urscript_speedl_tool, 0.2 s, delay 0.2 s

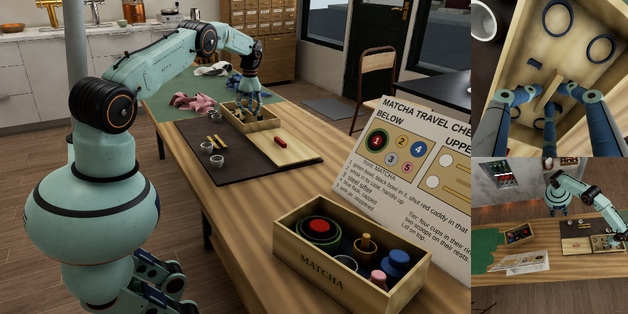R 45 530 1403, -2 100 -1, 93 2 37, 30, tips 0 -23 147, 20 11 147, -20 12 147. Base. Camera 583, -1 47 88, 100 2 0

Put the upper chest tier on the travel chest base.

speedl(in_tool([0.000, 0.000, 0.000, 0.00, 0.00, 0.00]), a=5)
rq_move(255)
set_thumb([0.000, 0.072, -0.043])
set_index([-0.092, -0.053, -0.069])
set_middle([0.094, -0.053, -0.072])
set_base([0.000, 0.000, 0.00])
